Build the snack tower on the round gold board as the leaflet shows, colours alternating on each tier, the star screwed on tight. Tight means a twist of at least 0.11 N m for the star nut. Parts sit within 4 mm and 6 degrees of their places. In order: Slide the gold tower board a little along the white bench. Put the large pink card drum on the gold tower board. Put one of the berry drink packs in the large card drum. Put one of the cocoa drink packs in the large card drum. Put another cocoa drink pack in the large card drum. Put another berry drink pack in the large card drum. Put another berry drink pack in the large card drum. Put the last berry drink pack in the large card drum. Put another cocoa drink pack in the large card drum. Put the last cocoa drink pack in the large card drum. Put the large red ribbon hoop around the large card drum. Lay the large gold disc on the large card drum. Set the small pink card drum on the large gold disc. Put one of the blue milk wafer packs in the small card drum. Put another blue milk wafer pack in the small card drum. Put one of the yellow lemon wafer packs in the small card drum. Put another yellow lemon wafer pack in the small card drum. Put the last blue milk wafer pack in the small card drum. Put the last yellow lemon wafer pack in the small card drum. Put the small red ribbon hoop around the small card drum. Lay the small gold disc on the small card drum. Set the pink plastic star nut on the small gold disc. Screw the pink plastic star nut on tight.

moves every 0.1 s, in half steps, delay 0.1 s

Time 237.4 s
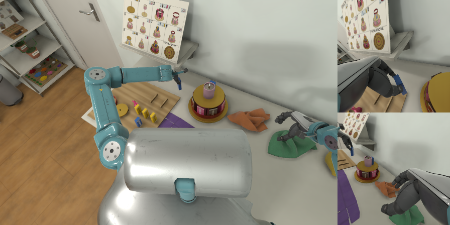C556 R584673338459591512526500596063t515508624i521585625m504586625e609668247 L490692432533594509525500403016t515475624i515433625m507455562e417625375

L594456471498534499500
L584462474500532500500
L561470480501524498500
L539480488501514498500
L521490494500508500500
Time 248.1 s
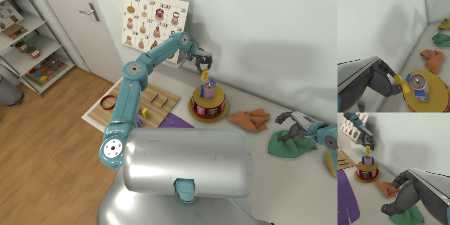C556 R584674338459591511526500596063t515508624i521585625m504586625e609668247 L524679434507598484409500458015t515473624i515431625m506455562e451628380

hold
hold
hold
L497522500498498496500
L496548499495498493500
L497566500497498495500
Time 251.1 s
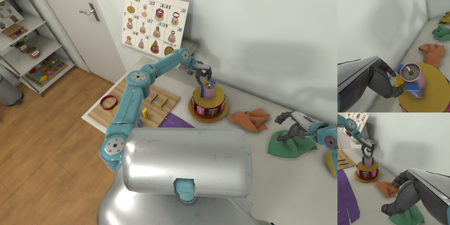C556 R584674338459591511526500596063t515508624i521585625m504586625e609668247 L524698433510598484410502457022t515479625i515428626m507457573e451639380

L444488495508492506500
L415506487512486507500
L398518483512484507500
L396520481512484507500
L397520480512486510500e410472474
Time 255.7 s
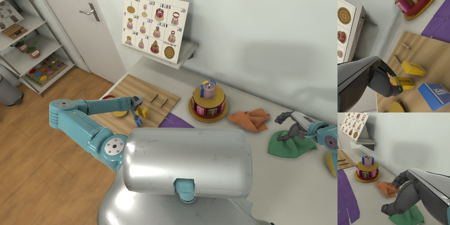C556 R584674338459591511526500596063t515508624i521585625m504586625e609668247 L424727418472594519443500418016t515475625i515432626m507456574e383636349

L500486500t501488497i501511497m500500497
L500462500500504500500m500500497
L508434499500508500500t501489498m500500497
L523414498500510500500m500500497
L539414496500518500500
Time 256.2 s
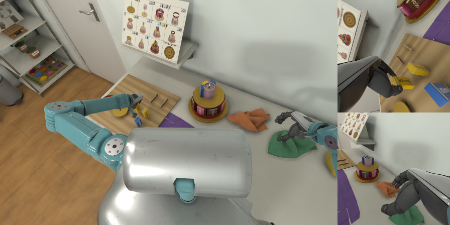C556 R584674338459591511526500596063t515508624i521585625m504586625e609668247 L425719418472594520441500419015t515474624i515433625m507456569e380635345

L556430495500530500500m500500497
L572448495500538500500
L586462493500544500500m500500497
L594470493500548500500
L599472491500546500500
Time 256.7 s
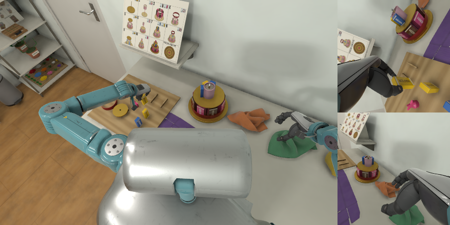C556 R584674338459591511526500596063t515508624i521585625m504586625e609668247 L439703417478594526424500435015t515475624i515433625m507456565e380633345

L601472490500544500500m500499499
L603472492498544499500
L602470493498544499500
L602470493500544500500
L603470492500546500500
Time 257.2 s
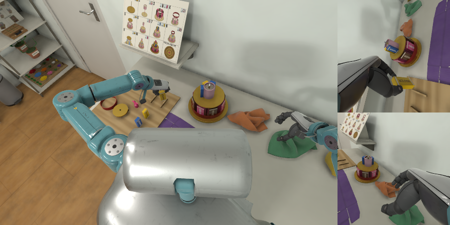C556 R584674338459591511526500596063t515508624i521585625m504586625e609668247 L469694415492594533403500476016t515475624i515433625m507455563e390633358

L603470492500548500500
L602472493500548500500
L602472493501548498500e581490549
L602472493501548498500
L602470493501548498500
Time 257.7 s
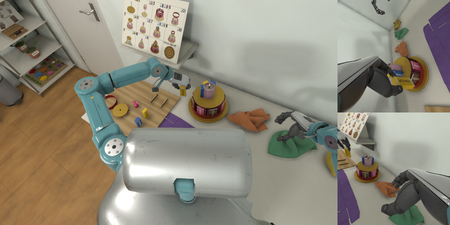C556 R584674338459591511526500596063t515508624i521585625m504586625e609668247 L497687413506594533402500520016t515475624i515433625m507455563e408632372

L593472494500544500500
L578476494500538500500
L556484495501528498500
L533492498501516498500
L516496500500508500500
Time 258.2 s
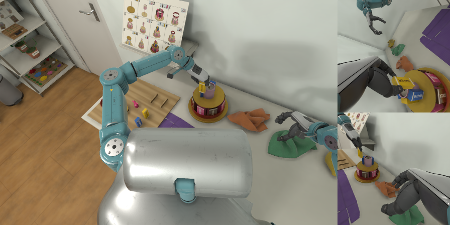C556 R584674338459591511526500596063t515508624i521585625m504586625e609668247 L520680411518594529416500554016t515475624i515433625m507455563e430632379

hold
Lt500489497
hold
hold
hold
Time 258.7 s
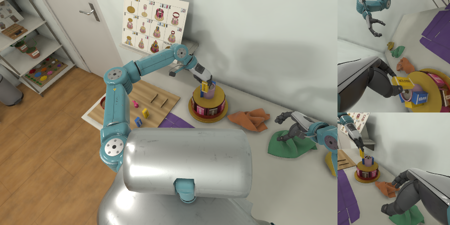C556 R584674338459591511526500596063t515508624i521585625m504586625e609668247 L522679411519594528418500557016t515475624i515433625m507455563e433633380

L503522500506498499500
L504546501511498499500
L504564501e498518499
L502568501
L500568500
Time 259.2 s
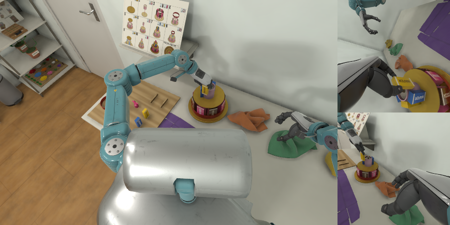C556 R584674338459591511526500596063t515508624i521585625m504586625e609668247 L523688412519592533417498556016t515475624i515433625m507455563e432635380

L502560501
L503540505
L505520509
L505508507
L503504503499500502500
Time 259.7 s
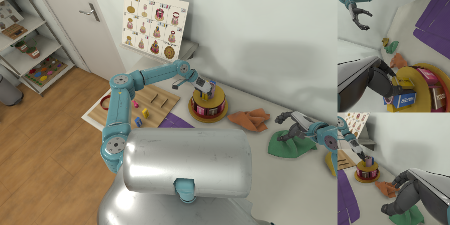C556 R584674338459591511526500596063t515508624i521585625m504586625e609668247 L523701413519593533417498556016t515475624i515433625m507455563e434641380

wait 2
Lt500492498i501508498
Lt500497500i500503500
Lt500501500i500499500
Lt500501500i500499500
Lt500502500i500498500
Lt500502500i500498500
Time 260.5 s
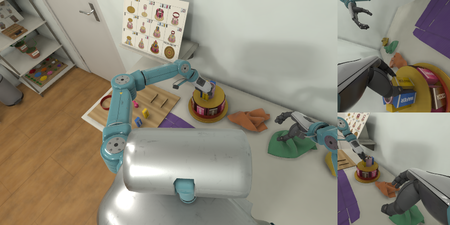C556 R584674338459591511526500596063t515508624i521585625m504586625e609668247 L524701413519593532417497556019t514477624i515431626m507455563e435642380

Lt500503500i500497500
hold
hold
Lt501500500m500501504
L500498500m500500506
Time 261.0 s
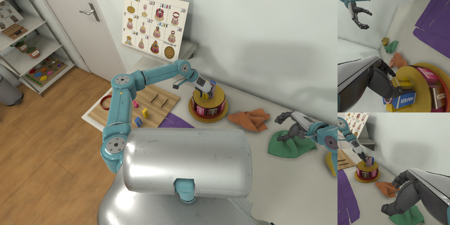C556 R584674338459591511526500596063t515508624i521585625m504586625e609668247 L524701413519593532417497556023t514479624i515428626m507455563e435642380

L497488497m500500506
L494476495m499500506
L489470494500496500500m500501504
L481472492500492500500m500501503
L449488489500476500500m500500502e438476490
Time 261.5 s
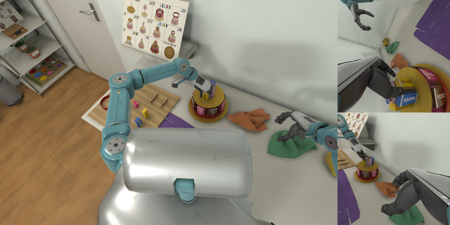C556 R584674338459591511526500596063t515508624i521585625m504586625e609668247 L522697412518593532417497555023t515479624i515428626m506456572e433640380

L418508486497462500500e409478479
L400518482498454499500
L399522481498452499500m500500501
L400520480498452499500
L400520480497452500500
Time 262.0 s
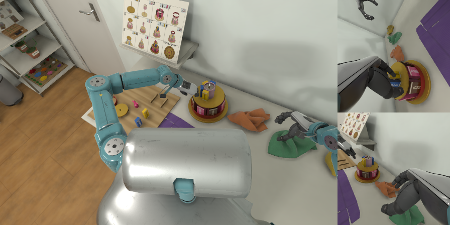C556 R584674338459590512526500596063t515508624i521585625m504586625e609668247 L501698408507593536403498525022t515479624i515428626m506457574e411635373

L399520481497452500500
L398520483497452500500
L399520484498452499500
L399520484498452499500
L399520484498452499500
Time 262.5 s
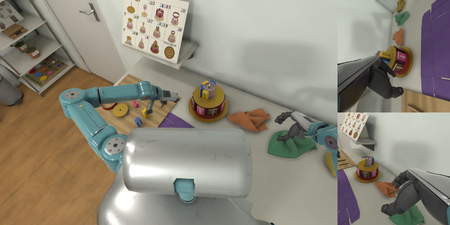C556 R584674338459590512526500596063t515508624i521585625m504586625e609668247 L474703403492593535402499481022t515479624i515428626m506457574e390635358

L399520484500452500500
L399520484500452500500e454492439
L399520484498452499500e461498437
L399520484498450499500
L401520485500452500500
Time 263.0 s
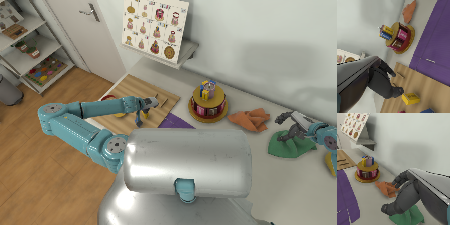C556 R584674338459590511526500596063t515508624i521585625m504586625e609668247 L446709398479594528420500441022t515479624i515428626m506457574e377633341

L416526488500460500500
L441530490500472500500
L467534496499484502500
L487534500
L497522500
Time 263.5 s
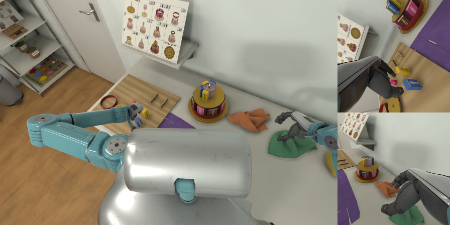C556 R584673338459591512526500596063t515508624i521585625m504586625e609668247 L427716395472594520442500419022t515479624i515428626m506457574e373632332

hold
hold
hold
hold
L502512501501500498500t500505500i500495500
L503524500501498498500
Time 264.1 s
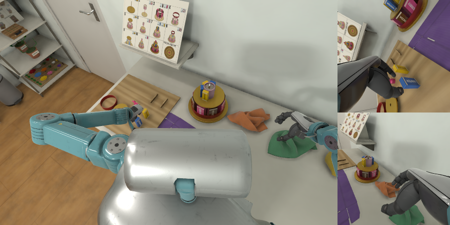C556 R584674338459591511526500596063t515508624i521585625m504586625e609668247 L426719395472594519442500418022t515479624i515428626m506457574e374633333

L501528498t500504500
L500526500
L500524500
L500520500
L500512500
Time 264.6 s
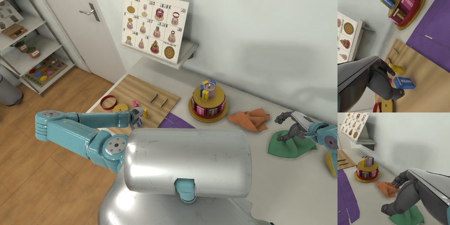C556 R584674338459591511526500596063t515508624i521585625m504586625e609668247 L427725395472594520443500418029t515484624i515423626m506457574e376635337

hold
hold
hold
Lt500494500i500506500
hold
Li500506500
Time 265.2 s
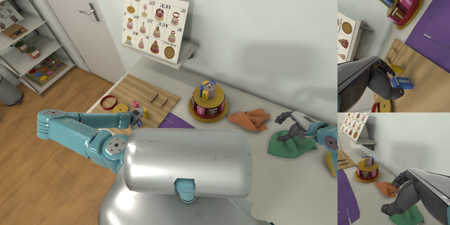C556 R584674338459591511526500596063t515508624i521585625m504586625e609668247 L427727395472594520443500418025t515481624i515425626m506457574e376635338

Lt500496500i500507500
Lt500496500i500507500
Li500507500
Lt500499500i501503499
Lt500495499i501507498m500500499
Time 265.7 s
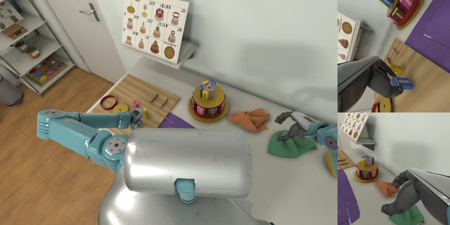C556 R584674338459591511526500596063t515508624i521585625m504586625e609668247 L427727395472594520443500418017t515477625i515433626m506457574e376635338

Lt501491498i502510497m500500497
Lt501489497i501510497
L503486500t501488497i501511497m500500497
L507462501t501489498m500500497
L530448499500504500500m500500497
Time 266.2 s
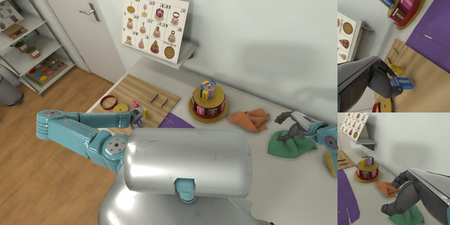C556 R584674338459591511526500596063t515508624i521585625m504586625e609668247 L427725395472594520443500418016t515476624i515434625m507457571e376635338

L567450498500510500500m500500497
L594456500500514500500
L602458499500514500500m500500497
L602456499500514500500
L603456497500514500500m500500497
